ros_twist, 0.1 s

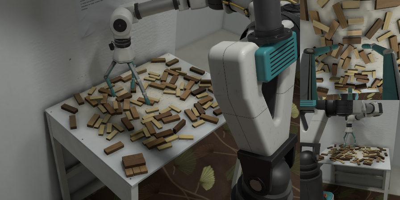R 659 -128 52, -8 1 -100, -63 -78 4, 145, tips 0 -49 200, 43 25 200, -119 69 177. Base. Camera -222 681 881, 55 -59 -59, -73 -69 1

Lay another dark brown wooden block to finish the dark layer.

twist: {linear: {x: 0.000, y: 0.000, z: 0.000}, angular: {x: 0.00, y: 0.00, z: 0.00}}
gripper: {position: 0.145}
thumb: {thumb_x: 0.000, thumb_y: 0.000, thumb_z: 0.000}
index: {index_x: 0.000, index_y: 0.000, index_z: 0.000}
middle: {middle_x: 0.000, middle_y: 0.000, middle_z: 0.000}
cmd_vel: {linear: {x: 0.000, y: 0.000}, angular: {z: 0.00}}
